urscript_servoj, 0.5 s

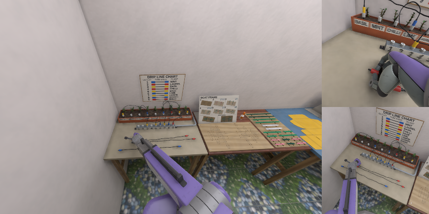R joints -24 67 93 -17 -28 64, 655 280 -5, 8 42 -91, 95 -32 -6, 0, tips 18 36 104, 19 58 102, 7 32 75, -8 28 69, -16 30 59. Torso joints 704. Base. Camera 37 152 893, 74 -17 -64, -23 -97 0
servoj([-0.4268, 1.1642, 0.093, -0.2886, -0.4833, 1.1185])
rq_move(255)
set_thumb([0.018, 0.036, 0.104])
set_index([0.019, 0.058, 0.102])
set_middle([0.007, 0.032, 0.075])
set_ring([-0.008, 0.028, 0.069])
set_little([-0.016, 0.030, 0.059])
set_torso([0.704])
set_base([0.000, 0.000, 0.0000])

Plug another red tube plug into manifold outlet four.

servoj([-0.4255, 1.2129, 0.086, -0.2873, -0.5493, 1.0931])
rq_move(254)
set_thumb([0.019, 0.050, 0.094])
set_index([0.021, 0.046, 0.095])
set_middle([0.007, 0.032, 0.069])
set_ring([-0.008, 0.028, 0.062])
set_little([-0.017, 0.030, 0.056])
set_base([0.000, 0.000, -0.0001])
